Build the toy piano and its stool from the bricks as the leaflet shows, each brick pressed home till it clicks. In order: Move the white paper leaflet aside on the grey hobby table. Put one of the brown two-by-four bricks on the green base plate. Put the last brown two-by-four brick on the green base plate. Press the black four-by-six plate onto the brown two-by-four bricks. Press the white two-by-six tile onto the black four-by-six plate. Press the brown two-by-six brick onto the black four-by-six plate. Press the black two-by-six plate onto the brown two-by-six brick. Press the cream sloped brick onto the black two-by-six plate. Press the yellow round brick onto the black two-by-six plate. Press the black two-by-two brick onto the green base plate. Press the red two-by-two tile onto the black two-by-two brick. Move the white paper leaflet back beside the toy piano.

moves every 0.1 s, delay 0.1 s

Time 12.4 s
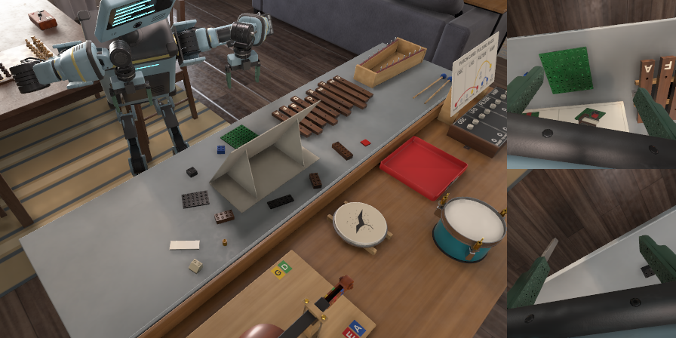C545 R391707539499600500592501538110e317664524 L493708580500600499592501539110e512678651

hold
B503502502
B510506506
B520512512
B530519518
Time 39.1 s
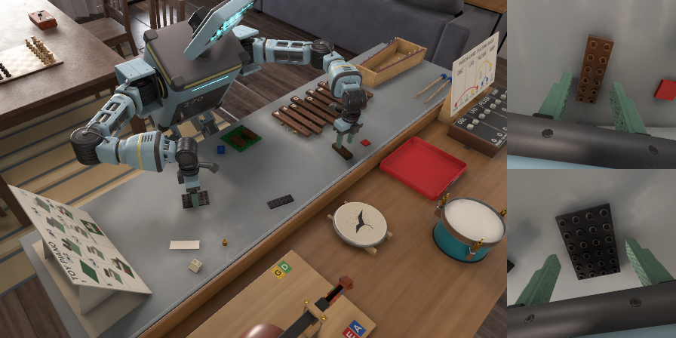C545 R449756470500600500522500402080e372695472 L595749533500600500586500551047e574688607

R500512500
hold
hold
R500500500499500500460
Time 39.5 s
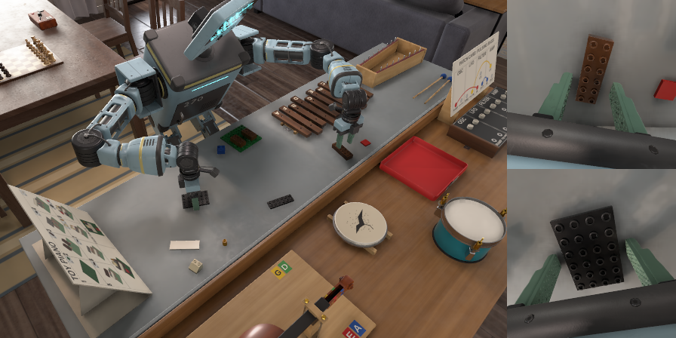C545 R449760470500600500522500402080e373697472 L595749533500600500586500551047e574688607

R500500500500500500460
R500500500500500500460
R500500499500500500460
R500500500500500500490
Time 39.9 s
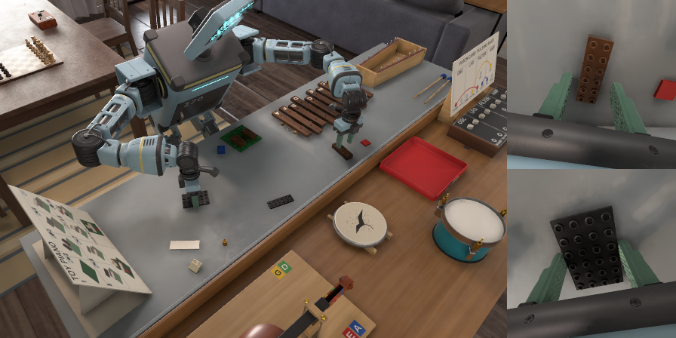C545 R449760470500600500522500402063e373697472 L595749533500600500586500551047e574688607

R500500500500500500490
R500500500500500500490
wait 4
R501487501
R503475505500499500500e502488499
R510471521500496500500e510484498
R518476538500493500500 Le500499500
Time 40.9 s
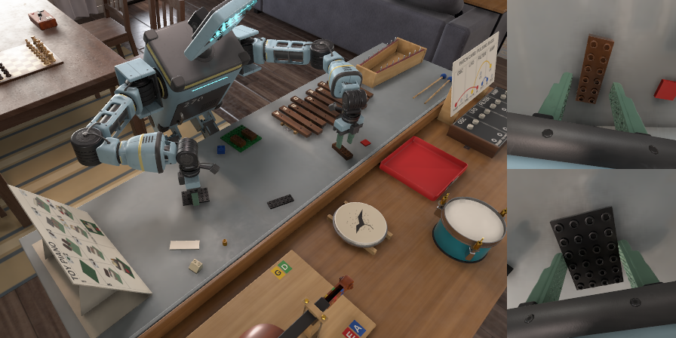C545 R450755471500600500522500403063e373695472 L595749533500600500586500551047e574689607

R526485548500491500500e533491494
R528497553500490501500
R530498554500489500500
R529502556501489500500
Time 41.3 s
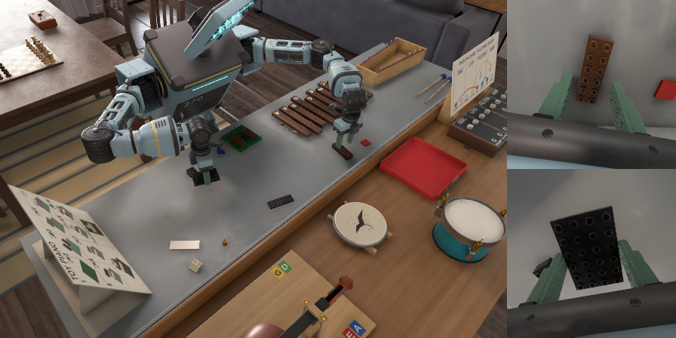C545 R460748489500600499534499406063e386691470 L595748533500600499586500551047e574688607

R529501556501490500500e553495501
R529500556501490500500
R529499555500490500500
R529500555500490499500
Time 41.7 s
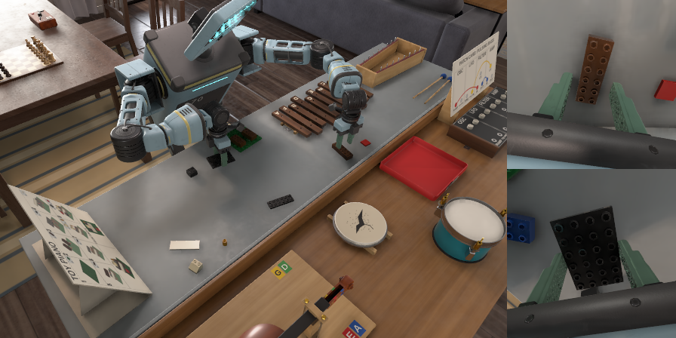C545 R472748513499600500549500413063e409690470 L595749533500600500586500551047e574688607

R528501555501489499500
R528500554501489500500e556498525
R528499553500490500500e554497529
R526500549500491500500e547500530
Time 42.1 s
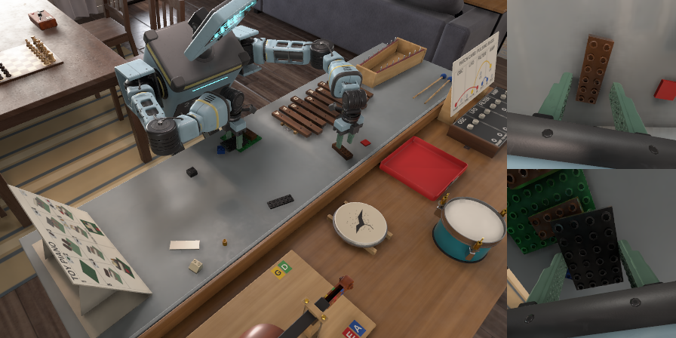C545 R484748537500600500562500421063e435689479 L595749533500600500586500551047e574688607

R518505536501494499500e533502525
R510509521501496499500
R504507508
hold
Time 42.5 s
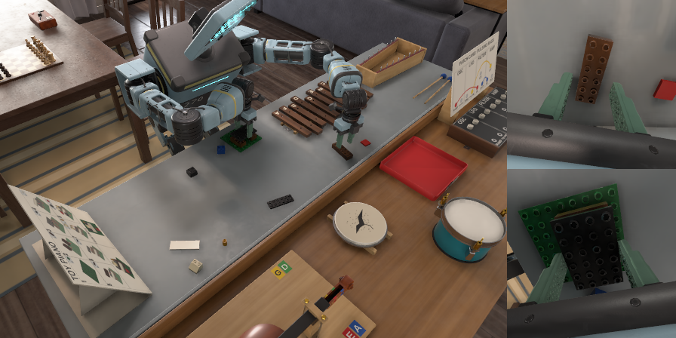C545 R493750553500600500569500428063e450690489 L595748533500600500586500551047e574688607

hold
R500500499
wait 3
R499501499
R498503498
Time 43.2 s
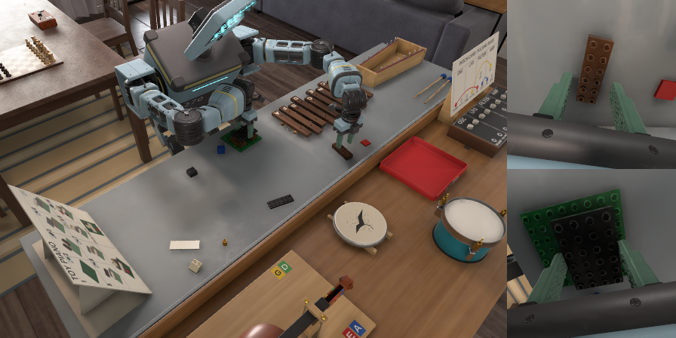C545 R493751553500600500570500428063e450690489 L595749533500600500586500551047e574688607

R498504498
R498504498
R498503499
R498504499
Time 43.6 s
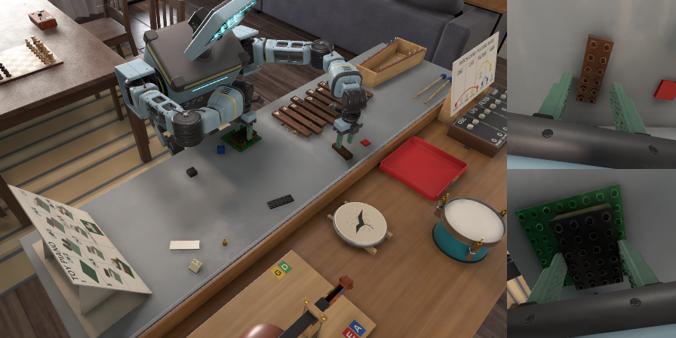C545 R492752552500600500570500428063e449691489 L595749533500600500586500551047e574688607

R499507500
R500512500
R500517500
R500521500
